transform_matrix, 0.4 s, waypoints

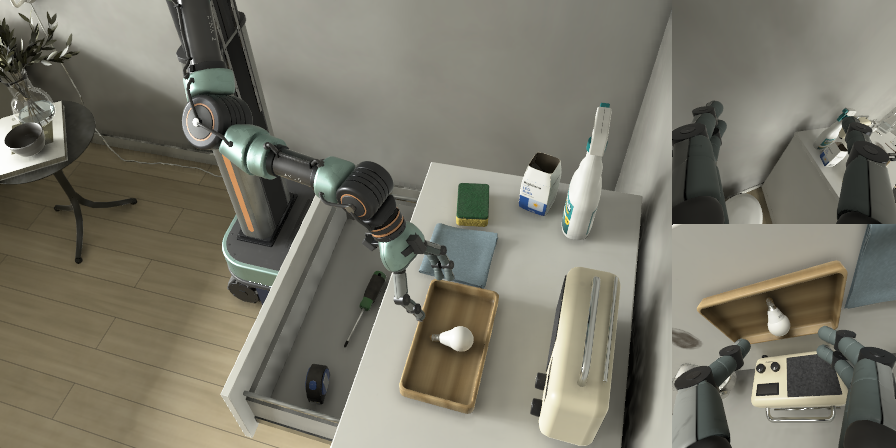R 592 -569 318, 48 -12 -87, 22 97 -2, 75, tips 0 -47 146, 12 45 147, -12 45 147. L 700 209 538, 84 -52 -17, -46 -83 32, 126, tips 0 75 145, 12 -74 147, -12 -74 147. Camera 751 -1170 1275, -30 57 -77, 94 33 -12
right matrix: -0.851 0.223 0.475 0.592 0.186 0.975 -0.123 -0.569 -0.491 -0.017 -0.871 0.318; gripper: 0.075; thumb: 0.000 -0.047 0.146; index: 0.012 0.045 0.147; middle: -0.012 0.045 0.147
left matrix: 0.306 -0.457 0.836 0.700 0.191 -0.830 -0.524 0.209 0.933 0.319 -0.167 0.538; gripper: 0.126; thumb: 0.000 0.075 0.145; index: 0.012 -0.074 0.147; middle: -0.012 -0.074 0.147

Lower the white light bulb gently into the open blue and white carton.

right matrix: -0.813 0.258 0.521 0.613 0.181 0.964 -0.194 -0.580 -0.553 -0.063 -0.831 0.290; gripper: 0.076; index: 0.012 0.046 0.147; middle: -0.012 0.046 0.147
left matrix: 0.304 -0.457 0.836 0.700 0.192 -0.830 -0.524 0.209 0.933 0.320 -0.165 0.538
